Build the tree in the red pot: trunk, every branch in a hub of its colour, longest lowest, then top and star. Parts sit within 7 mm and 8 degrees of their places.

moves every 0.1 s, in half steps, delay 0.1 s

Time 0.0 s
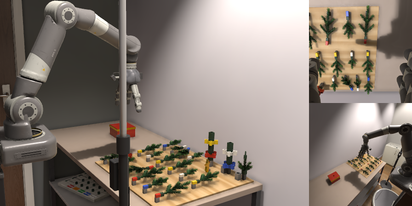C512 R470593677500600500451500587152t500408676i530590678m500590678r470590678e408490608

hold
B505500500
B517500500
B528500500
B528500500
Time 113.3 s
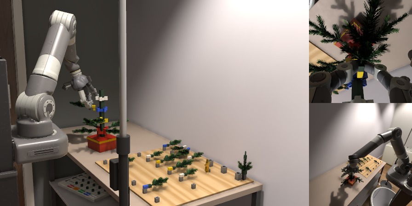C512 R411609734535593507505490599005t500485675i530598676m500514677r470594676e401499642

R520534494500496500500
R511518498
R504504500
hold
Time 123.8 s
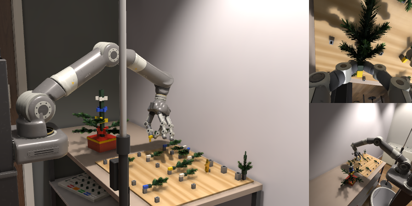C512 R498633688483592466578492438006t500484675i530594676m500513678r470594676e447531646

R448470588500472500500
R445468588502474499500
R443468585502474499500
R440470581503474501500
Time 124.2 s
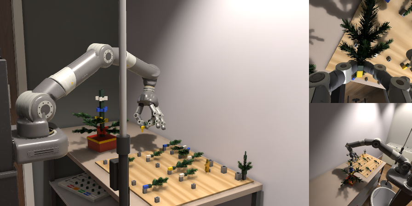C512 R486626708491593464589491456006t500484675i530594676m500513678r470594676e438533655

R437470579503476501500
R433470577502476499500
R428470573502478499500
R423470566502480499500
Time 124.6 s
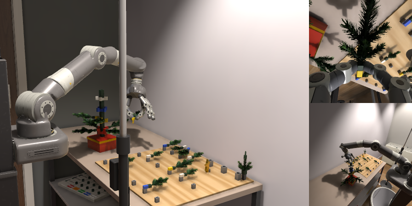C512 R472619726499593464596491474006t500484675i530594676m500513678r470594676e429536664

R419470559503482501500
R415470552501484502500
R412472547500486500500
R411476543502488499500e460500516
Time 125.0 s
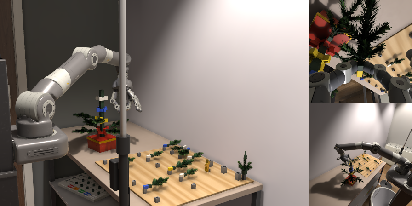C512 R453613739504594465599492487006t500484675i530594676m500513678r470594676e418538670

R414482536503488501500
R420490530501488502500
R429506519501490502500
R444520505500494500500
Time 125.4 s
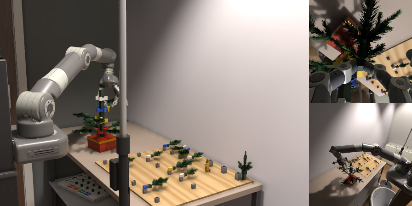C512 R434610747507594466600491496006t500484675i530594676m500513678r470594676e409538673

R467526490500496500500
R487528484
R497520488t500510496m500485493
Rm500486494
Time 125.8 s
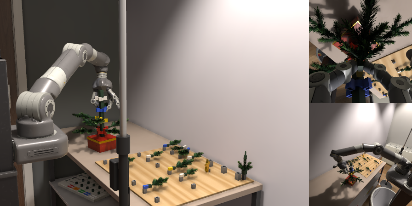C512 R428615745508594466600491499006t500484675i530594676m500513678r470594676e406534672

hold
hold
R502502499503502501500t500509497
R499506498504502500500
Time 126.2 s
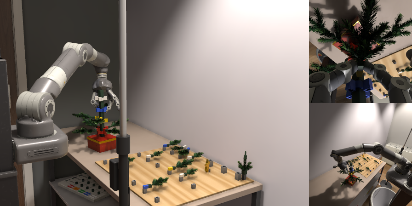C512 R428616745508594467600491499006t500484675i530594676m500513678r470594676e406533672

R499508498504502500500
R499510498
R501514497503500501500
R499516498
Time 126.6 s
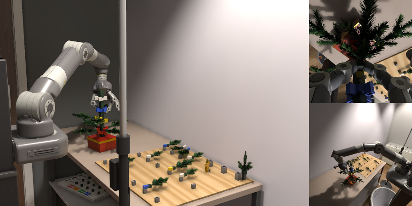C512 R428618744507595469600491498006t500483676i530594676m500513678r470594676e407531670

R500516500504500500500
R500516500504500500500
R499508498504500500500
hold
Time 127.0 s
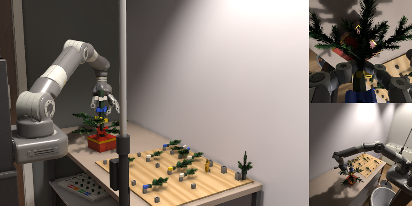C512 R427622744508596472600491497006t500483676i530594676m500513678r470594676e407530670

hold
hold
Rt500507497m500490496
R502498499t500502499m500496499
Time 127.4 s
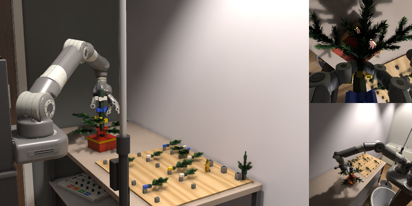C512 R427622744508596472600491497006t500484676i530594676m500513678r470594676e407529669

Rt500499500m500501500
Rt500498500m500502500
Rt500497500m500503500
Rt500496500m500504500
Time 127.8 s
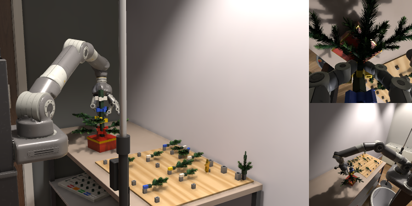C512 R428622744508596472600491497011t500482676i530594676m500516678r470594676e408529669

Rt500493500i500514493m500507500r500514493
Ri500520489r500517491
Ri500522486r500521488
Ri500516489m500502500r500515490
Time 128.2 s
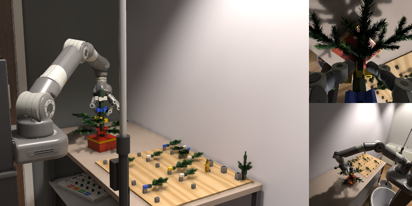C512 R428622744508596472600491497023t500476676i530609669m500522678r470607669e408529669

Ri500511491r500512491
Ri500507494r500509493
R499492503
R502476511
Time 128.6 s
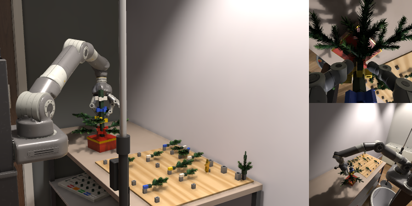C512 R428621744508596472600491497025t500475676i530623658m500523678r470623658e408529669

R509462513498502501500
R526456507497506499500i500501499
R549462495497514499500
R572478475496522500500
